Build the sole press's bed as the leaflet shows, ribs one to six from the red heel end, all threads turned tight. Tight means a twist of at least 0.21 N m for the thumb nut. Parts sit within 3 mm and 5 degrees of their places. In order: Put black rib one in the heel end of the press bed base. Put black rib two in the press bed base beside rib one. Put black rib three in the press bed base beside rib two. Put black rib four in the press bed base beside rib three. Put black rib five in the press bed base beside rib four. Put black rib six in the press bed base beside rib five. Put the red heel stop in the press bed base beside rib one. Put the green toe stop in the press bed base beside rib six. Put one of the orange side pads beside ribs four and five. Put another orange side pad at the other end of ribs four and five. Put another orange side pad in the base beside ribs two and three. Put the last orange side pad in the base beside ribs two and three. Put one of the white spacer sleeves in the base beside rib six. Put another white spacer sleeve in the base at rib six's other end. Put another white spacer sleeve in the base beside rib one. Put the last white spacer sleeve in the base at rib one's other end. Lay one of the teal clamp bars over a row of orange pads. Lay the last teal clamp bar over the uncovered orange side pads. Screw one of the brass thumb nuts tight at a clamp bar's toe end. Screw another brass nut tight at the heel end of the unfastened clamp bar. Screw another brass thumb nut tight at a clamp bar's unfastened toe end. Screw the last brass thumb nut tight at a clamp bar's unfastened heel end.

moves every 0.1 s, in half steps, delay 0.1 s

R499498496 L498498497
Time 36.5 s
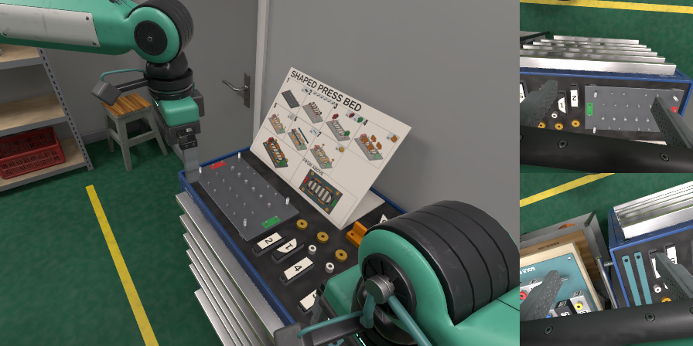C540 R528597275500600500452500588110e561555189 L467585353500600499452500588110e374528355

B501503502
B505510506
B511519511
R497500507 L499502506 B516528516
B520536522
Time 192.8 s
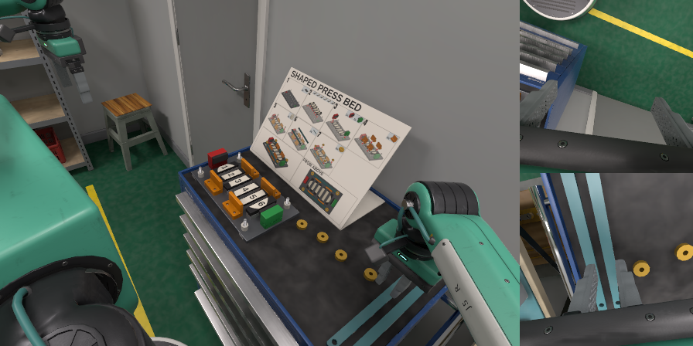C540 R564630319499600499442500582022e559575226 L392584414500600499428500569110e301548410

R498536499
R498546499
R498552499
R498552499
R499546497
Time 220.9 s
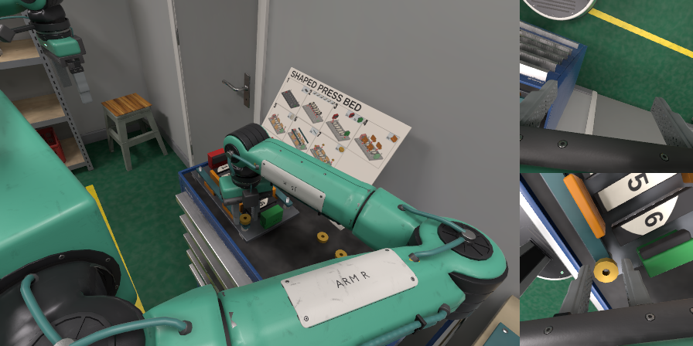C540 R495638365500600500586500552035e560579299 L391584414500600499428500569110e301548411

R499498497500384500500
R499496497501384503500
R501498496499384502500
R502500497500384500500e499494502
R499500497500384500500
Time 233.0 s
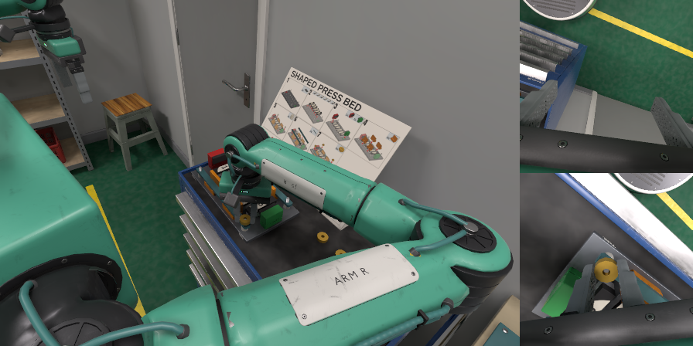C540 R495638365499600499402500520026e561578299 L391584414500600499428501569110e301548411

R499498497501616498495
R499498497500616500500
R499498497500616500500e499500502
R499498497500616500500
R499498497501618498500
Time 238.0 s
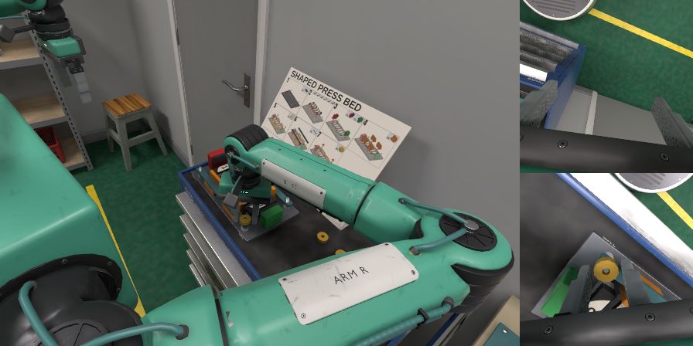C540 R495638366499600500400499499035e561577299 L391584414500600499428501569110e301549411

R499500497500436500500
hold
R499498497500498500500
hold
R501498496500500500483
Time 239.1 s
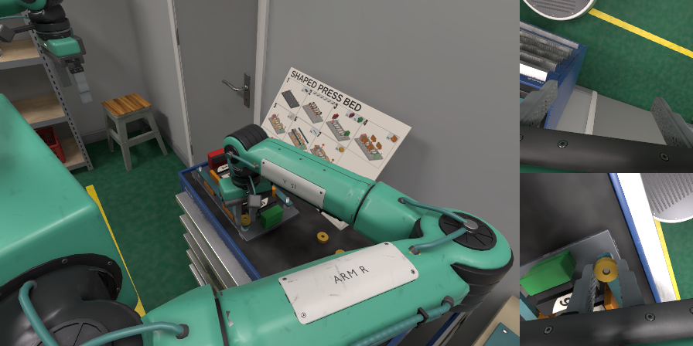C540 R495638365500600500407500463025e560577300 L391584414500600499428501569110e301548411

R499498497501608498500
R499498497501610498500
R499498497500610500500
R499498497500612500500
R499498497500612500500e500502500
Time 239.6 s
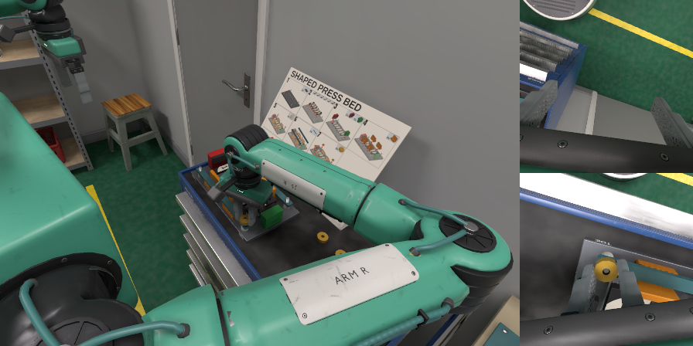C540 R495638365500600500417500556025e561578299 L391584414500600499428501569110e301548411

R499498497501612498500
R499498497501612498500
R499498497500612500500
R499498497500610500500e499500502
R499498497500612500500
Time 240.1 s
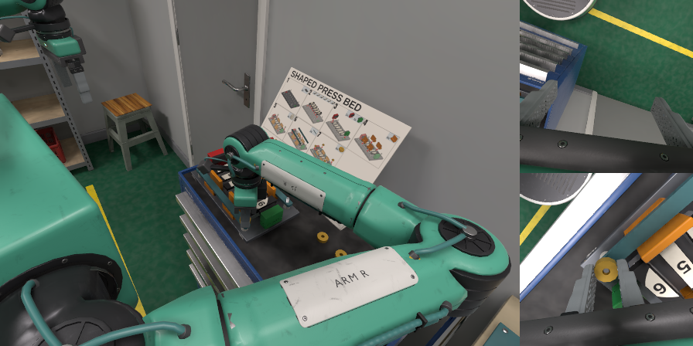C540 R495638365500600500510500600025e561579299 L391584414500600499428500569110e301548411

R499498497500612500500
R499498497500612500500
R499498497500610500500
R499500497498610499500e497502505
R499500497498612499500
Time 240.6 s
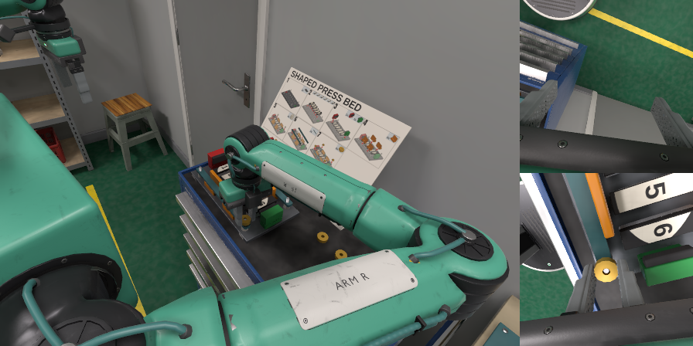C540 R495638365499600500595501530025e561580299 L391584414500600499428501569110e300548411

R501500498501612498500
R501500498501612498500e498506503
R501500498501612498500
R501500498499612497500
R501500498498608499500
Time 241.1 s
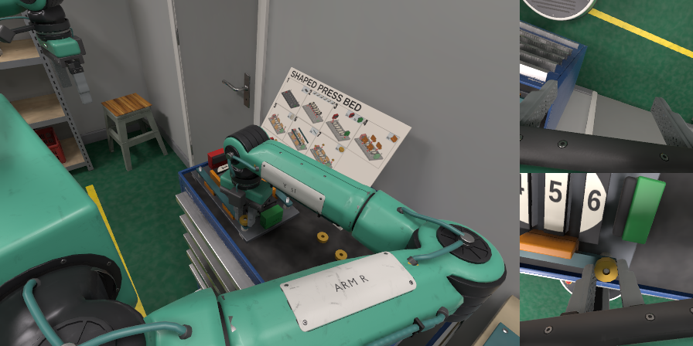C540 R495639365499600500579501438025e561582299 L391584414500600499428501569110e301549411

R501500498500596500500e500498500
R501500498501584498500
R501500498499570497500
R501500498500558500500
R501498498500546500490
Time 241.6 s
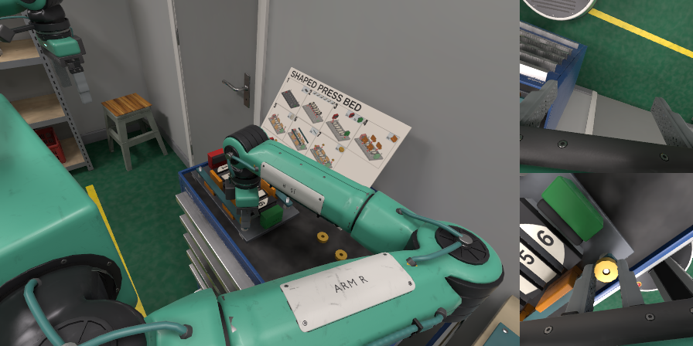C540 R495639365500600500505500400026e560582299 L391584414500600499428500569110e301548411

R499498497500536500500
R499498497500522500500
hold
hold
hold
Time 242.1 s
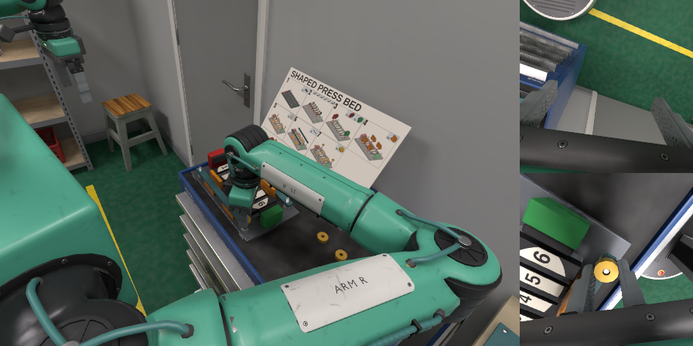C540 R495639365500600500479499402027e560583299 L391584414500600499428501569110e301548411

hold
R499498497500502500510
R499498497500502500508
hold
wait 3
R504482498500496500500
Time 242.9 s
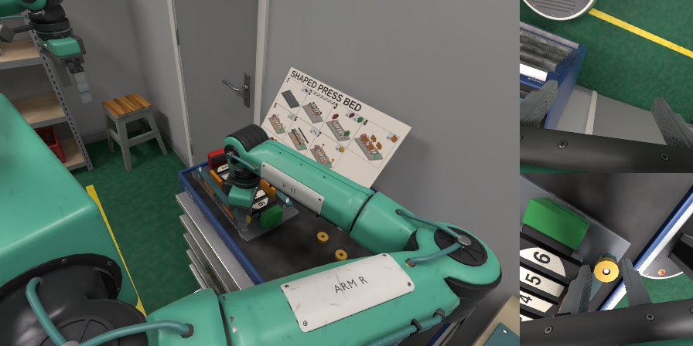C540 R495639365500600499478499402035e560583299 L391584414500600499428501569110e301548411

R509466497500488500500
R533466493500458500500
R559474491500428500500
R572480490502412501500
R573488491502408501500
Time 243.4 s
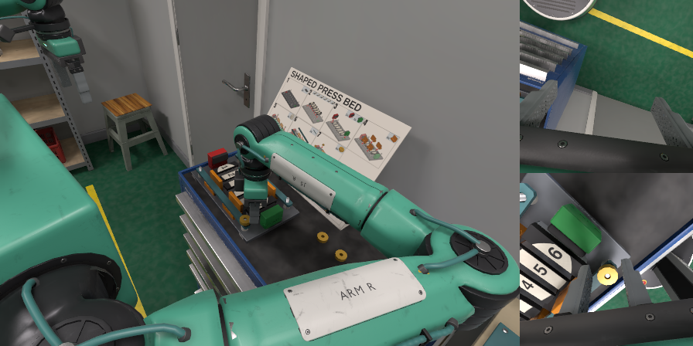C540 R502632365500600499509499400035e562579294 L391584414500600499428501569110e301548411

R573494491500406500500
R570498491500404500500e509492458
R570500491502406501500
R573502491502406501500
R574508489500406500500
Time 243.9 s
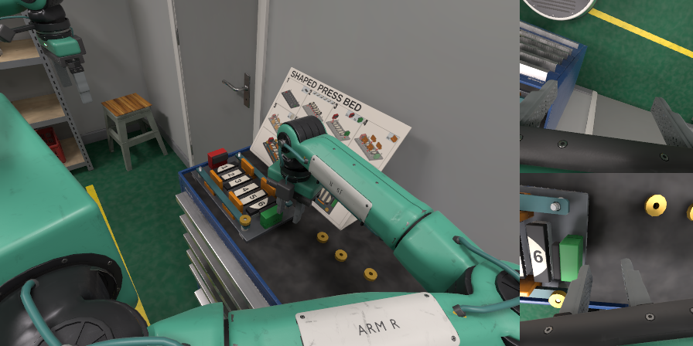C540 R525631363499600500588501453035e566578278 L391584414500600499428501569110e301549411

R572516490500406500500
R568530492500412500500
R558542493500424500505
R536544493500450500500
R515534496500478500500
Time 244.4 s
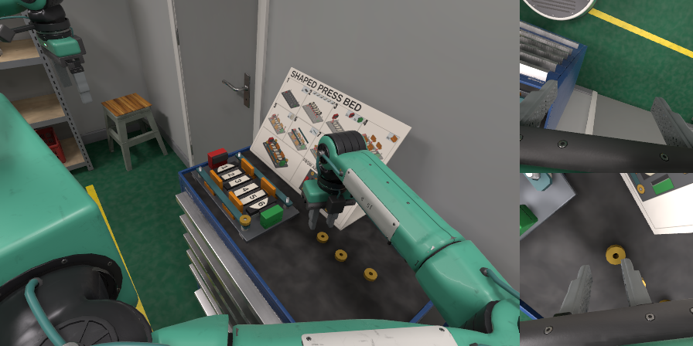C540 R543639361499600499595501530040e566583271 L392584414500600499428500569110e301549411

R504518498
hold
hold
hold
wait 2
R497514498e499500504
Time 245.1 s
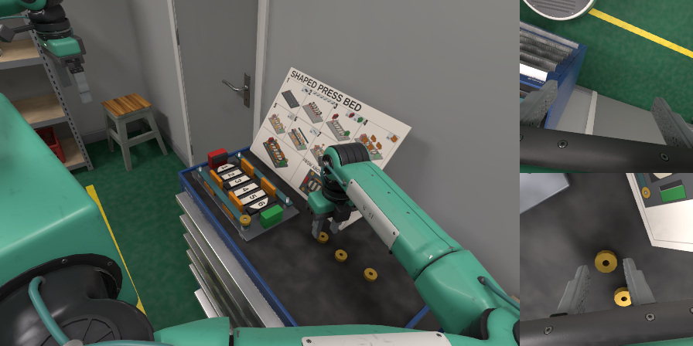C540 R544642361499600499594501535040e566584271 L391584414500600499428500569110e301548411

R497528498
R499528497
R499522497
R499512497
hold
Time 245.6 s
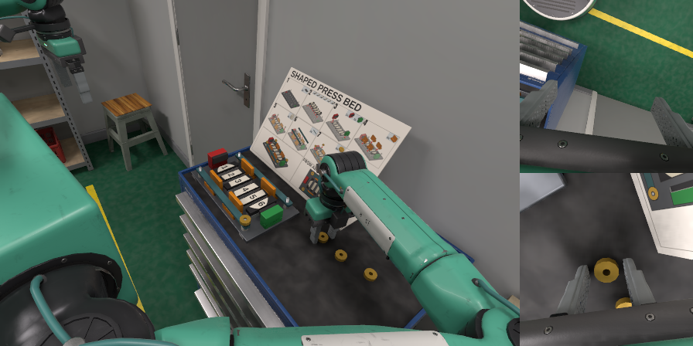C540 R544649361499600499594501535040e566586272 L392584414500600499428500569110e301548411

hold
R499498497500500500477
hold
hold
hold
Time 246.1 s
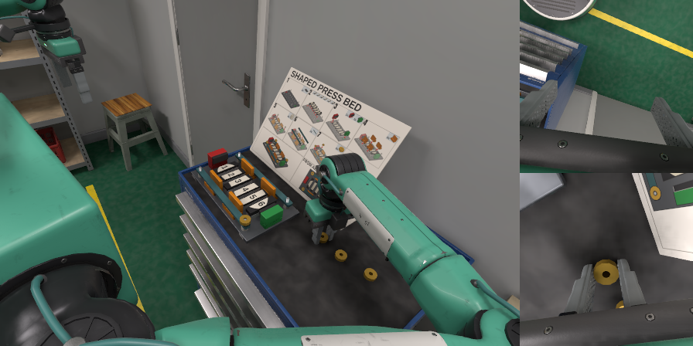C540 R544649361499600499594501535027e566586272 L391584414500600499428500569110e301548411

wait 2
R499482497
R498462499500498500500
R494434506500492500500
R485416516500480500500
R466428540500454500500
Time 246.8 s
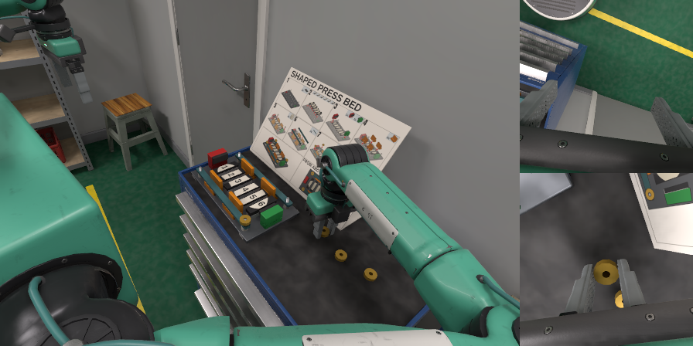C540 R543638362499600499592501539027e566580274 L392584414500600499428500569110e300548411

R450456565500430500500
R441480578500416500500
R438494579502412501500e478492595
R436498578502410501500
R436498578502410501500
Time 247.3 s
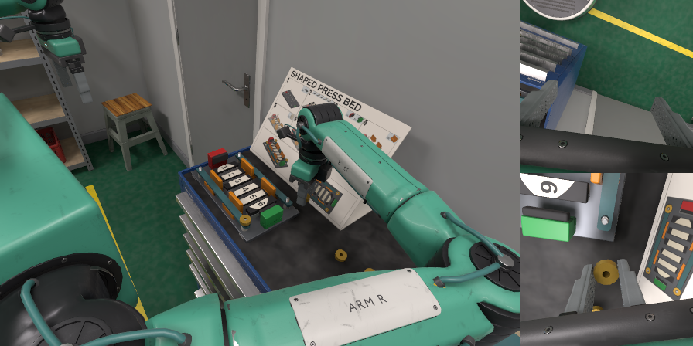C540 R530630379500600499551501586027e563577293 L391584414500600499428500569110e301548411

R436498578502410501500
R439498577502410501500
R439498577502410501500
R439498577502410501500
R439498577502410501500
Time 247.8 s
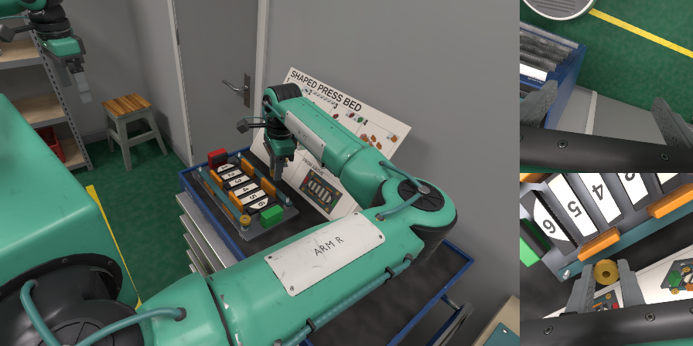C540 R513630402500600499467501594027e552577318 L391584414500600499428500569110e301548411

R439498577502410501500
R439498577502410501500
R439500577502412501500
R443504572502416501500
R450512561502428501500
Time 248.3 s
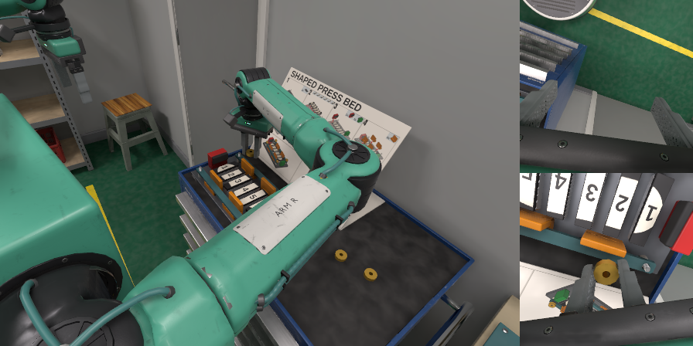C540 R495630425500600499407500536027e533577340 L391584414500600499428500569110e301548410

R470520535502454501500
R489524512501480498500
R500514500
hold
R501498496
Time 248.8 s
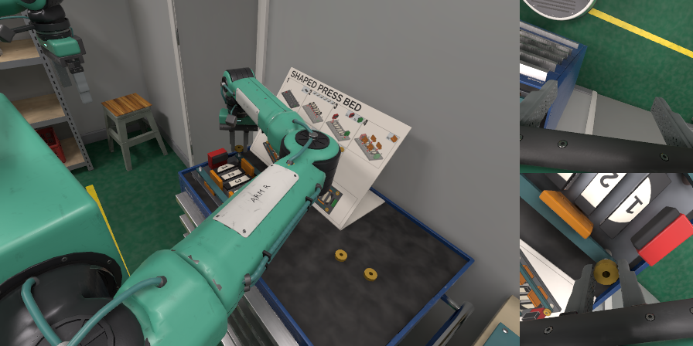C540 R488635434500600499400500499027e523579348 L391584414500600499428500569110e301548410

hold
hold
R501502498
R501506498
R501508498502508501500
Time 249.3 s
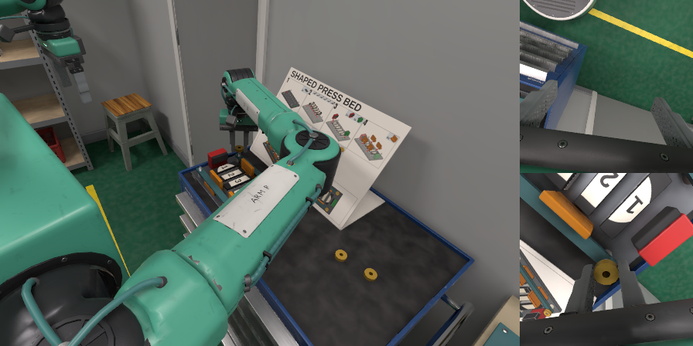C540 R488636434500600499400500499027e523580348 L391584414500600499428501569110e301548410

R501506496502518501500
R501504496500522500500
R499506497500524500500
R499506497500522500500
R501504496501528498504
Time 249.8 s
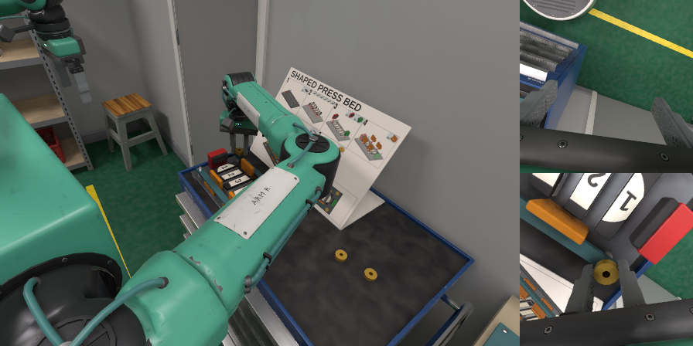C540 R488638434499600500401499515027e523581348 L391584414500600499428500569110e301548410

R499502497501562498500
R499502497500596500500
R499502497500610500500
R499502497500614500500
R499502497500614500500
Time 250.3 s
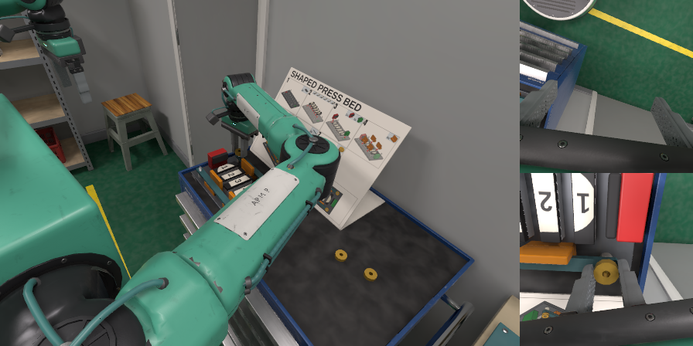C540 R488639434500600500432500574027e523581348 L391584414500600499428500569110e301548411

R499502497498614499500
R499502497498614499500
R499502497500614500500
R499502497501614498500
R499502497501614498500
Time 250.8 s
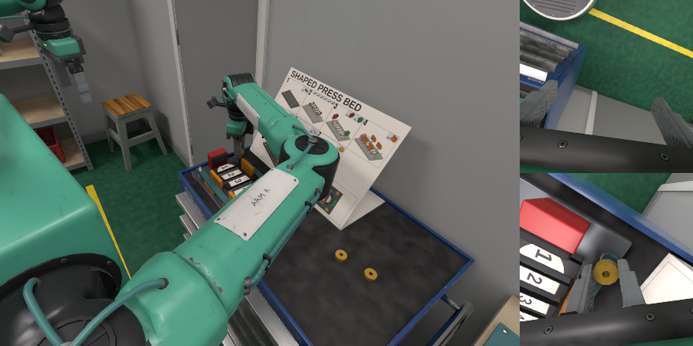C540 R488639434499600499534501594027e523582348 L391584414500600499428500569110e301548411

R499502497501614498500
R498502499500614500500
R498500499500614500500
R500500500501614498500
R500500500501616498500
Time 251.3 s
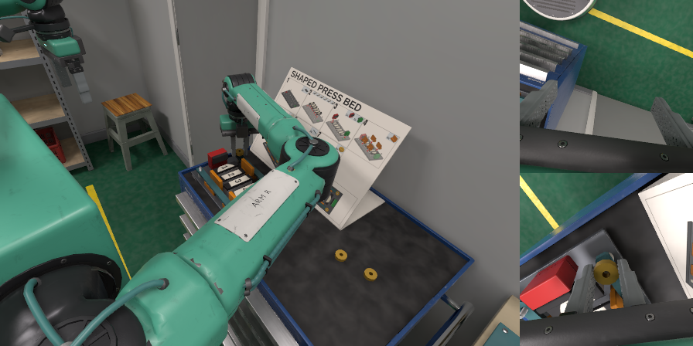C540 R488639434499600500599501513027e523582347 L391584414500600499428500569110e301548411

R501500498500614500500e494514506
R499500497500614500500
R501500498499616497500
R501500498498614499500
R501500498500614500500
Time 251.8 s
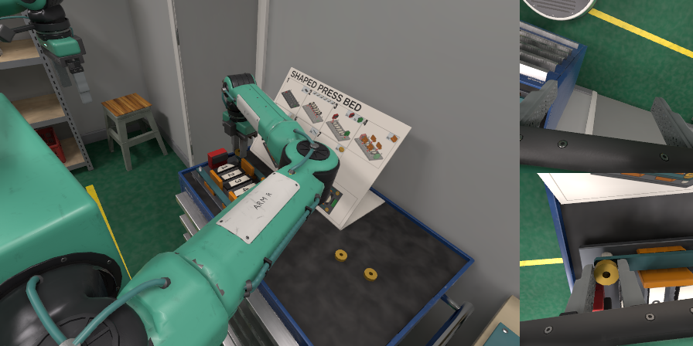C540 R488639434500600500557500418027e523584347 L391584414500600499428500569110e301548411

R501500498501614498500
R501500498499614497500
R501500498498614499500
R501500498500606500500
R501500498501564498500
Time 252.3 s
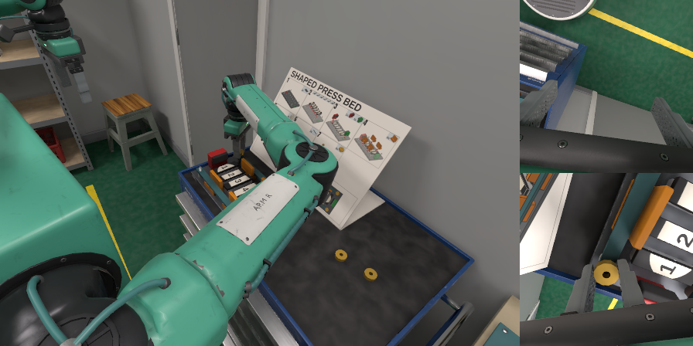C540 R488639434500600500453499412027e522585348 L391584414500600499428501569110e301548411

R501500498501522498500
hold
hold
R501496498502450501510
R501492498502400501508
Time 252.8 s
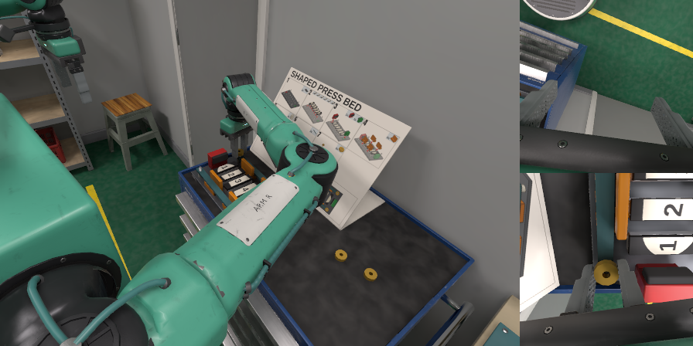C540 R488639434500600500430500429026e522586347 L391584414500600499428501569110e301548411

R501492498500384500500
R501494496500382500500
R499496494502384501500
R499498497502384501500
R499498497500384500500
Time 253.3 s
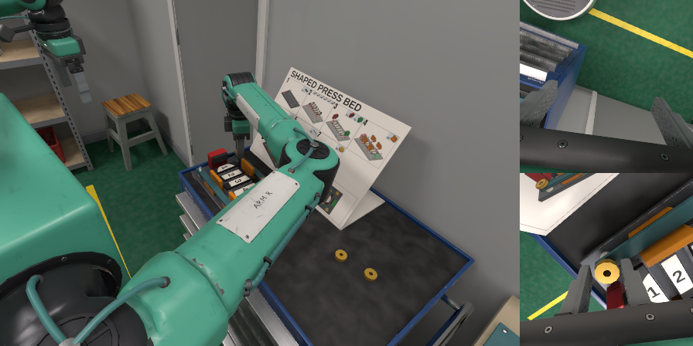C540 R488638434500600500526500404034e523584347 L391584414500600499428501569110e301548411

R499498497500384500500
R499498497502384501500
R499498497501384503500
R501496496499382502500
R501496496500384500500
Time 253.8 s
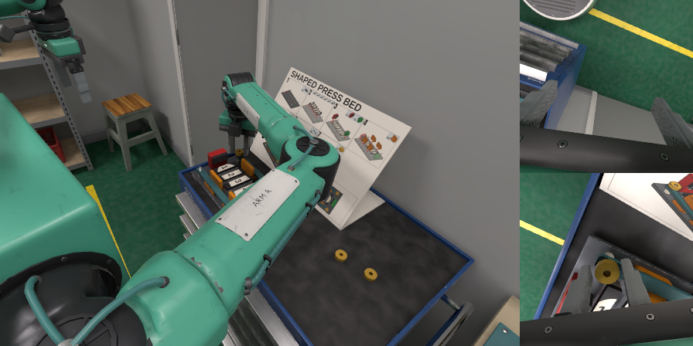C540 R488638434499600500600501493034e523582348 L391584414500600499428501569110e301548411

R499498497502384501500
R499498497502384501500
R502498497502382501500
R502498497500384500500
R499498497500384500500
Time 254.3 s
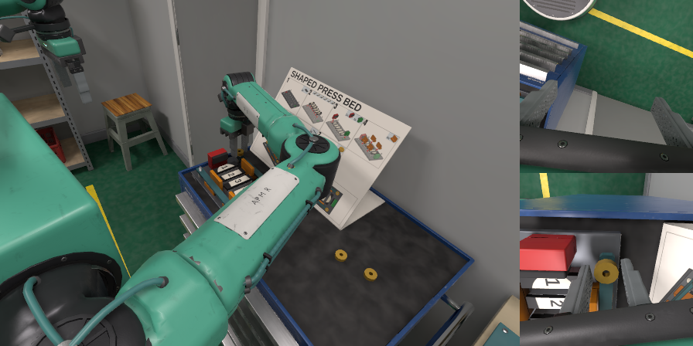C540 R488638434500600500559500581034e523581347 L391584414500600499428501569110e301548411

R499496497499384502500
R499496497501382503500
R499498497502382501500
R501498496500384500500
R501498496500384500500
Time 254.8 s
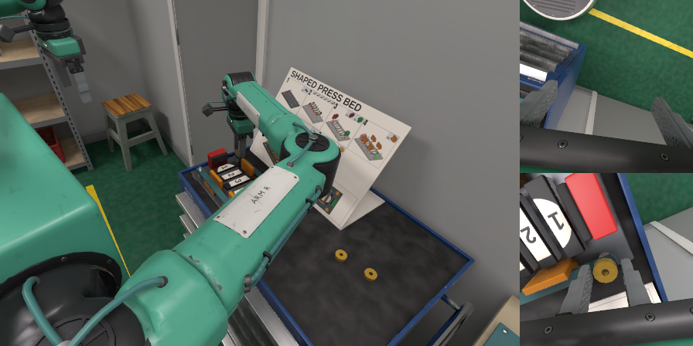C540 R488638435500600500453500588034e523580348 L391584414500600499428501569110e301548411

R499498497502384501500
R499498497501400503487
R501498496500484500500
R499498497498572499500e492508504
R499498497498608499500
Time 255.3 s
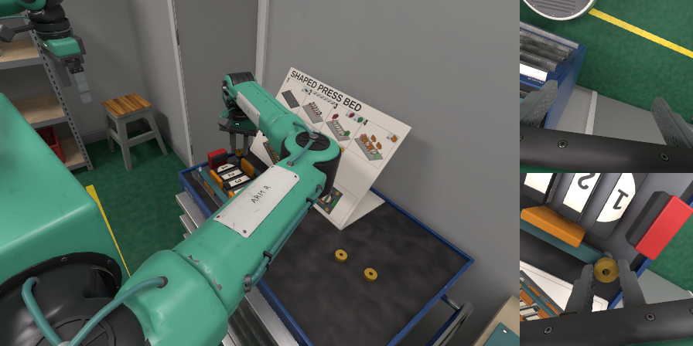C540 R488638434500600500404500529027e523580347 L391584414500600499428501569110e301548411

R499498497501616498500
R499498497501618498493
R499498497500618500504
R499498497500616500500
R499498497498616499500
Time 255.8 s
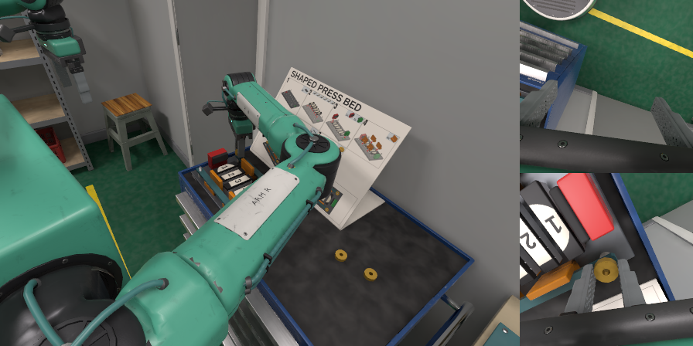C540 R488638434500600500482500598027e523581347 L391584414500600499428500569110e301548410

R499498497498616499500
R498498499501616498500
R498498499501616498500e494514501
R500498500500616500500
R500498500500618500500
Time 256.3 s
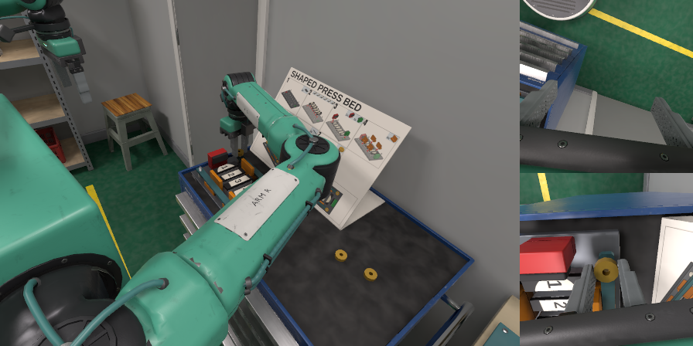C540 R488638434500600499580500560027e523582348 L391584414500600499428500569110e301548411

R500498500501616498500
R500498500501616498500
R500498500501618498500
R500498500501618498500
R501498498501616498500
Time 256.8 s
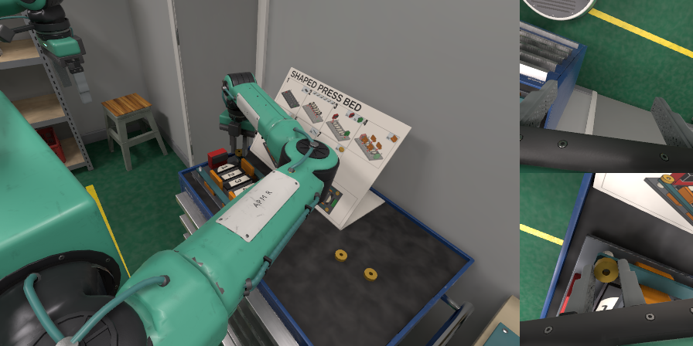C540 R488638434499600499583501444027e523584347 L391584414500600499428500569110e301548411

R501498498499616497500
R501498498499618497500
R501498498499618497500
R501498498501616498500
R501498498500616500500
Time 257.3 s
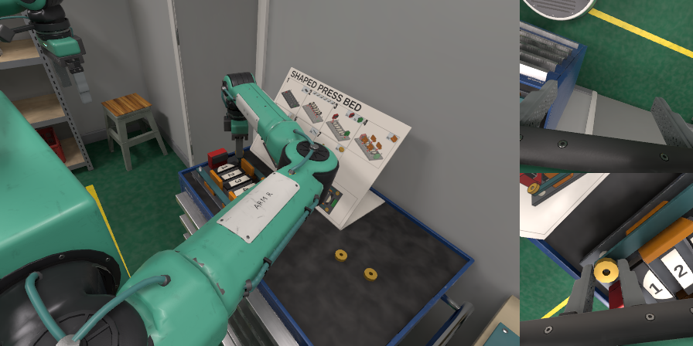C540 R488638434500600500497500400027e522585347 L391584414500600499428501569110e301548411

R501498498500610500500
R501498498501568498500
R501498498500522500500
hold
hold
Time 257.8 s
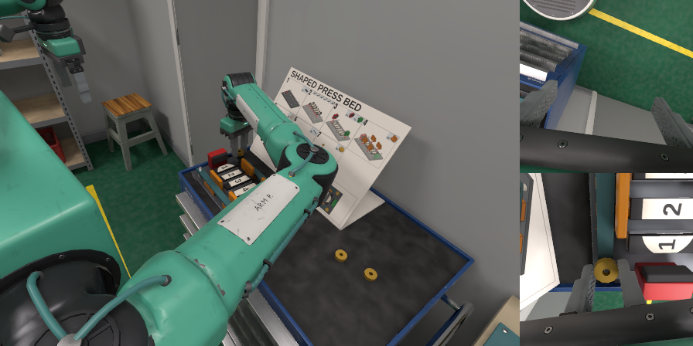C540 R488638434499600500430499429027e522586347 L391584414500600499428501569110e301548411

R501498498500450500510
R501498498500400500507
R501498498502382501500
R501498496502382501500
R499496494502384501500
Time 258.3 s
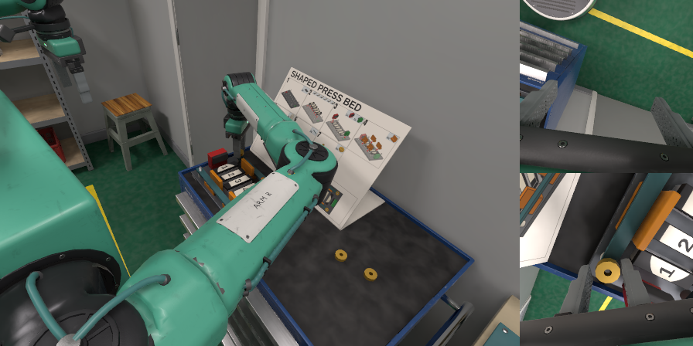C540 R488638435500600500482500402034e522585348 L391584414500600499428501569110e301548411

R499496494502384501500
R501498496500384500500
R501500498500384500500
R498498499501382503500
R499496497501382503500
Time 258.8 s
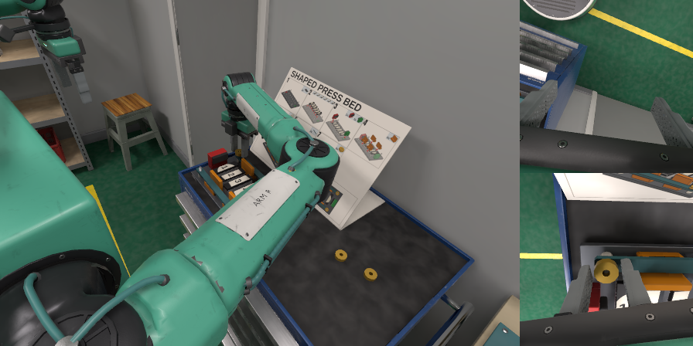C540 R488638434500600500587500450034e523583348 L391584414500600499428500569110e301548411

R501496496502384501500
R501498496502384501500
R501498496500384500500
R501498498500382500500
R499498497502382501500
